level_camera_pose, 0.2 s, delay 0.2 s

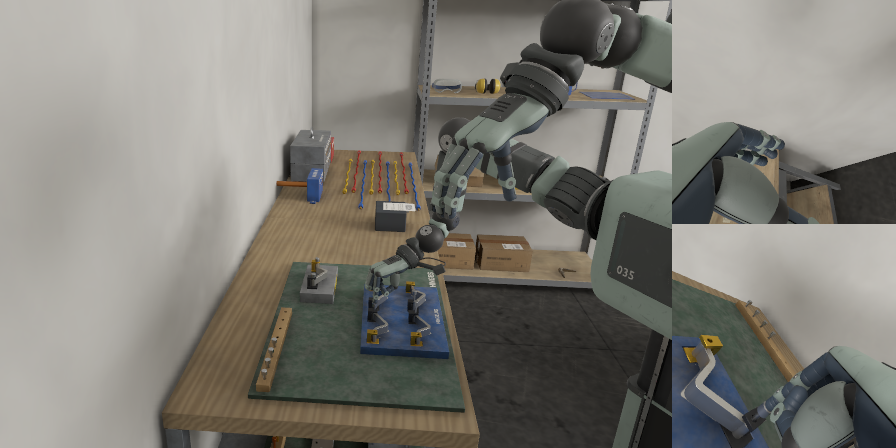R 109 667 1159, -30 93 -21, -88 -35 -32, 0, tips 18 37 67, 14 42 105, 5 37 63, -8 34 56. L 158 198 569, 0 100 0, 90 0 43, 81, tips 13 10 103, 18 -89 104, 3 -89 105, -11 -90 102. Base. Camera 1613, 1 38 93, 100 -2 0
R527667540470593479412465468000t500500500i500500500m500500500r500500500 L540549392500600500590500543081t500500500i500500500m500500500r500500500 B500500500

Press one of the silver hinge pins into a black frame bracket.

R528670540472594480411466468000i500497499 L539550393500600500590500543081
